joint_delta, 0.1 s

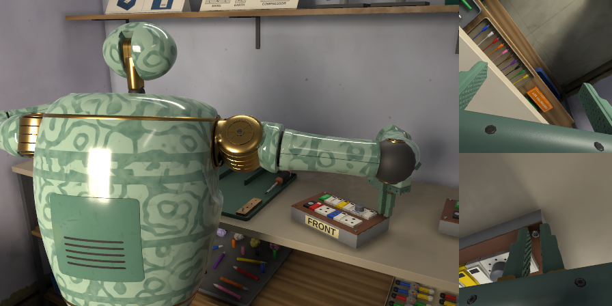R joints -31 84 38 88 117 -100 -107, 390 -611 62, -1 0 -100, -74 -67 0, 13. L joints 83 74 -67 120 127 -118 107, 438 351 126, -1 0 -100, -37 93 0, 110. Torso joints 218. Base. Camera -736 -374 595, 93 18 -31, 18 -98 -2

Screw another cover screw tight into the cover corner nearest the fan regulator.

R476502521499503507315487 B500500500
